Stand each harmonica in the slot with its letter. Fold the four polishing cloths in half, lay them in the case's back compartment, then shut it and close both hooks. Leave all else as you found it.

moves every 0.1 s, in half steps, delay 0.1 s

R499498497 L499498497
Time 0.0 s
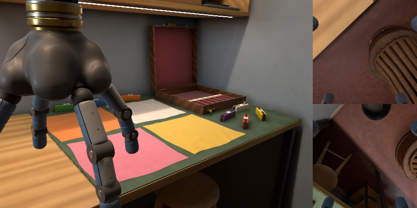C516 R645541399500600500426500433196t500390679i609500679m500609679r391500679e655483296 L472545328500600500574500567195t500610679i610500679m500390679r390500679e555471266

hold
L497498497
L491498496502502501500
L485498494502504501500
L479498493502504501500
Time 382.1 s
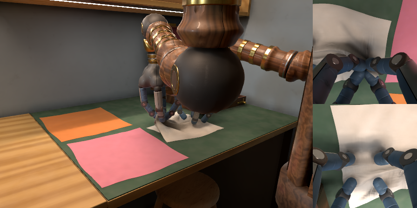C516 R538575473489599498401489512053t500463678i535500679m500536679r465500679e622516403 L508567448512599502488504401005t500513676i510501674m501489674r488498675e521516346

R492500511t500501501
R492500511
R493502509
R493502507500498500500
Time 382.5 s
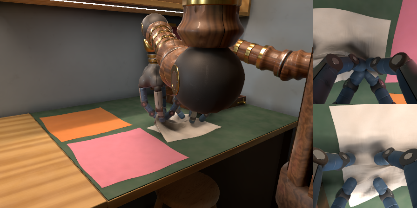C516 R537575475490599497401490512052t500464679i536500679m500536679r465500679e619516406 L508567448512599502488504401005t500513676i510501674m501489674r488498675e521516346

R493502505
R495502505500500502500
R497500504500500502500
hold
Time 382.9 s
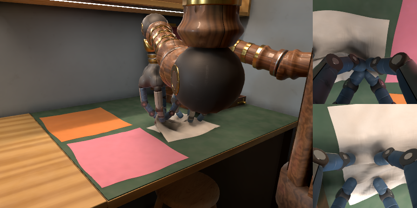C516 R536575476490599497401491512052t500464679i536500679m500536679r465500679e617516407 L508567448512599502488504401005t500513676i510501674m501489674r488498675e521516346

hold
hold
R500502498500500500500
R500502500498500498500
R498504500497500495500
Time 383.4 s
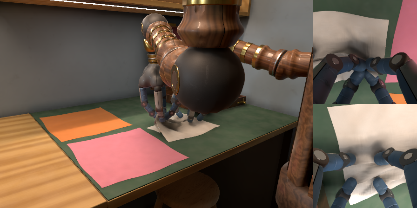C516 R536575477491599496401491512051t500465679i536500679m500536679r465500679e617516408 L508567448512599502488504401005t500513676i510501674m501489674r488498675e521516346

Rt500501500i499500500m500499500
R500504500498500498500t500504498i494500498m500494498r506500498
R504506501t500508497i489500496m500489496r511500496
R504506501t500510496i487500494m500487494r513500494
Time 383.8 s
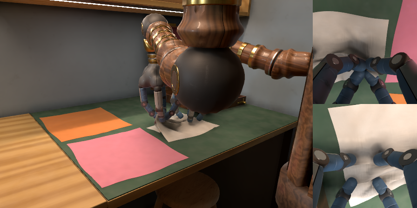C516 R535575477494600494401494513046t500467678i532500678m500532678r467500678e615515409 L508567448512599502488504401005t500513676i510501674m501489674r488498675e521516346

R504504499r510500496
R504504501i494500498m500494498
R504502503498500500500t500502500
R504502503r502500500
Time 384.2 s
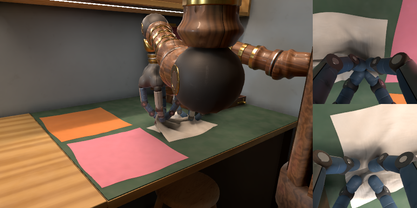C516 R536576477494600494401494513026t500476675i521500673m500521673r479500673e615515409 L508567448512599502488504401005t500513676i510501674m501489674r488498675e521516346

R504502503t500501500m500498500r502500500
R504502501t500501500i498500500r502500500
Rm500498500r502500500
Rt500501501
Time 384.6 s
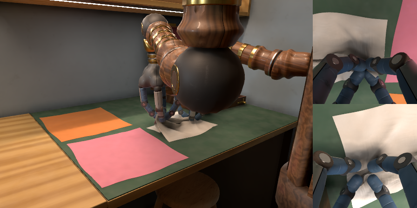C516 R537576478494600493401495513022t500478674i519500673m500519673r481500673e615515410 L508567448512599502488504401005t500513676i510501674m501489674r488498675e521516346

Ri498500500m500498500r502500500
Rt500501501
Ri498500500m500498500r502500500
Rt500502500m500498499
Ri498500499m500498499r502500499
Ri499500500m500499500r501500500
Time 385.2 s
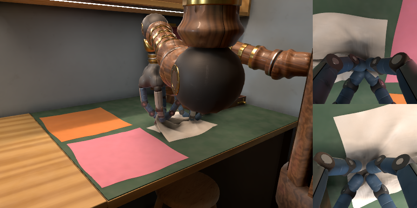C516 R537576478494600493401495513018t500480675i517500673m500517673r483500673e615515410 L508567448512599502488504401005t500513676i510501674m501489674r488498675e521516346

Rt500500501i501500501m500501501r499500501
Rt500499502i503500502m500503502r497500502
Rt500498502i504500502m500504502r496500502
Rt500497502i504500503m500504503r496500503
Ri504500502m500504502r496500502
Rt500496502i503500502m500504502r496500502
Ri503500501
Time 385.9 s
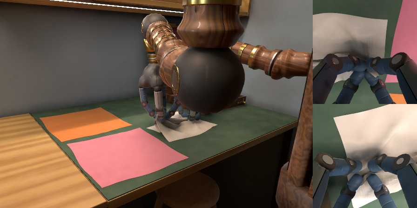C516 R537576478494600493401495513022t500480676i521500677m500521676r480500676e615515410 L508567448512599502488504401005t500513676i510501674m501489674r488498675e521516346

Rr496500502
Ri502500501m500502501
Rt500496503r495500503
R500506498498500500500
R500506498496500497500r496501502
R502508498495500495500t500500501i495500498m500495498r501501500
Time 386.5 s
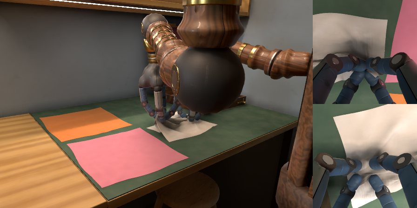C516 R537576478495600492401496513025t500479676i524500678m500524678r480499676e614515410 L508567448512599502488504401005t500513676i510501674m501489674r488498675e521516346

R502508498494500497500t500503499i491500496m500491496r505501498
R502508498496500499500t500504498i489500495m500489495r508500497
Rt500504498i492500496m500492496
R502506498
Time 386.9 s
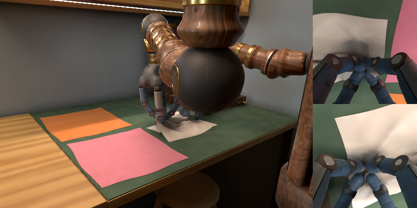C516 R537576478497599489401499513014t500482675i515500674m500515674r485500674e613515412 L508567448512599502488504401005t500513676i510501674m501489674r488498675e521516346

Rm500497499
hold
R500504500
Rt500502500i498501499
R502504500500500500500
Rr502501499
Ri497501499m500497499
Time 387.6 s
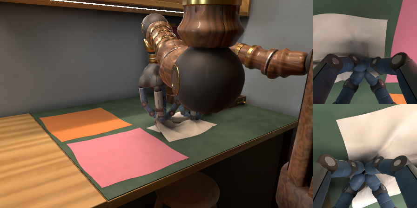C516 R538576478498599489401499513010t500484675i514499673m500514674r487500673e613515412 L508567448512599502488504401005t500513676i510501674m501489674r488498675e521516346

R502504500
hold
Rt500502500
hold
Ri497501499r503500499
Rm500496499
Ri496501499
R502502500t500502499
Ri496501498m500495498r504500498
R502502498
R502500498i496501498
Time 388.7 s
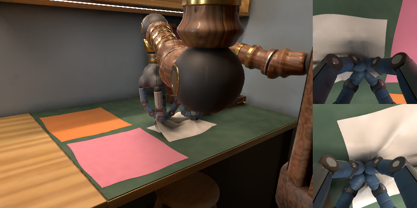C516 R538576478497599489401499513008t500485675i513499674m500513675r487499674e613515412 L508567448512599502488504401005t500513676i510501674m501489674r488498675e521516346

hold
R502498498
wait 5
R500496498
hold
R500494498
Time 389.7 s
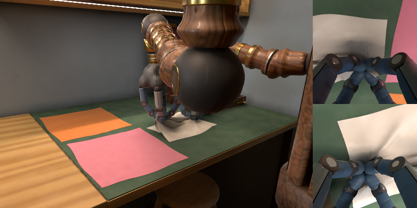C516 R538576478497599489401499513008t500486675i513499675m500513675r487499674e613515412 L508567448512599502488504401005t500513676i510501674m501489674r488498675e521516346

R502490498
R500488500
R500488500
R500488498
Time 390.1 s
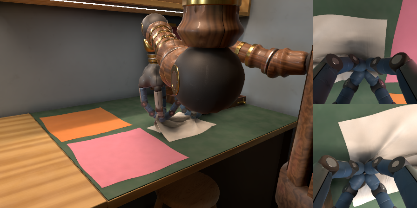C516 R538574478497599489401499513008t500486675i513499675m500513675r487499674e613515412 L508567448512599502488504401005t500513676i510501674m501489674r488498675e521516346

R502486498
R502486498
R500488498
R500490498
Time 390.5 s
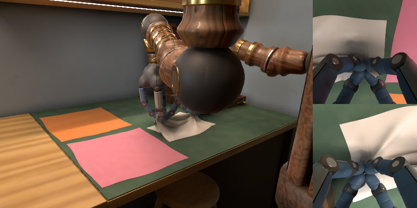C516 R538571478497599489401499513008t500486675i513499675m500513675r487499674e613515412 L508567448512599502488504401005t500513676i510501674m501489674r488498675e521516346

R500490498
Rt500502500
hold
Ri495501498
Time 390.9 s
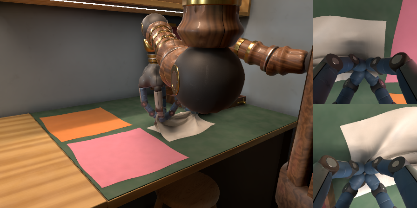C516 R538570478497599489401499513007t500486675i513499675m499513675r487499674e612515412 L508567448512599502488504401005t500513676i510501674m501489674r488498675e521516346

Rt500502499m501495497r505501498
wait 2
Rt500503499i495501497
R502494498 L500496500
R502492498502500502500m501494497 L498494500502500502500
R503490496i494501497r505501498 L498494500
R505488495502500502500 L498492500502500502500
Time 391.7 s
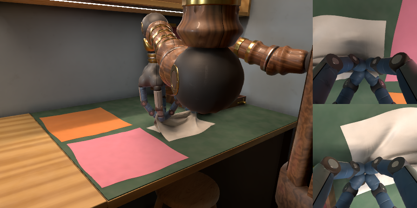C516 R538569478497599490401498513006t500487675i513499675m499513675r488499674e613515412 L508566448511599503488504401005t500513676i510501674m501489674r488498675e521516346

R505488495504500503500t500498503i507501504m501508504r495501504 L498492502
Rt500499503r497501504 L498496500502500500500
Rt500500502i507501503
Rt500503501r502500501
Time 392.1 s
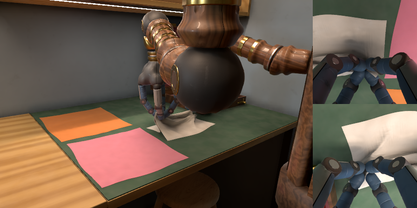C516 R539567478495600491401496513012t500486678i517499678m500517677r485500677e614515411 L507565449510599504488505401005t500513676i510501674m501489674r488498675e521516346

Rt500504501r504500501
Rt500504500r505500500
Rt500505500r505500500
Rt500506499r507500499
